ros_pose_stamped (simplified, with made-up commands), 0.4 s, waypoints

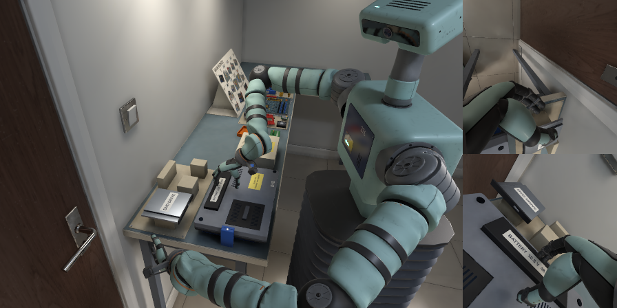R 428 -123 92, 1 0 -100, 98 -21 1, 58, tips 13 4 105, 18 75 105, 4 75 106. L 610 170 124, 61 -79 9, -6 7 100, 36, tips 12 -15 104, 18 -64 105, 3 -63 105. Base. Camera 402 692 777, 1 -83 -56, -100 -3 2
right_pose: {position: {x: 0.4283, y: -0.1230, z: 0.0924}, orientation: {x: 0.776, y: 0.630, z: 0.004, w: 0.001}}
right_gripper: {position: 0.0584}
right_thumb: {thumb_x: 0.0127, thumb_y: 0.0039, thumb_z: 0.1047}
right_index: {index_x: 0.0176, index_y: 0.0748, index_z: 0.1053}
right_middle: {middle_x: 0.0039, middle_y: 0.0750, middle_z: 0.1064}
left_pose: {position: {x: 0.6105, y: 0.1700, z: 0.1240}, orientation: {x: 0.639, y: 0.216, z: 0.241, w: 0.698}}
left_gripper: {position: 0.0360}
left_thumb: {thumb_x: 0.0121, thumb_y: -0.0149, thumb_z: 0.1040}
left_index: {index_x: 0.0177, index_y: -0.0638, index_z: 0.1051}
left_middle: {middle_x: 0.0035, middle_y: -0.0632, middle_z: 0.1053}
base: {forward: 0.0000, left: 0.0000, turn_left: 0.000}

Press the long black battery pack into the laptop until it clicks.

right_pose: {position: {x: 0.4237, y: -0.1178, z: 0.0922}, orientation: {x: 0.776, y: 0.631, z: 0.002, w: 0.000}}
right_gripper: {position: 0.0585}
right_thumb: {thumb_x: 0.0128, thumb_y: 0.0032, thumb_z: 0.1047}
right_index: {index_x: 0.0180, index_y: 0.0748, index_z: 0.1058}
right_middle: {middle_x: 0.0037, middle_y: 0.0745, middle_z: 0.1051}
left_pose: {position: {x: 0.6099, y: 0.1700, z: 0.1241}, orientation: {x: 0.640, y: 0.216, z: 0.241, w: 0.697}}
left_gripper: {position: 0.0364}
left_thumb: {thumb_x: 0.0122, thumb_y: -0.0146, thumb_z: 0.1041}
left_index: {index_x: 0.0177, index_y: -0.0640, index_z: 0.1051}
left_middle: {middle_x: 0.0035, middle_y: -0.0627, middle_z: 0.1047}
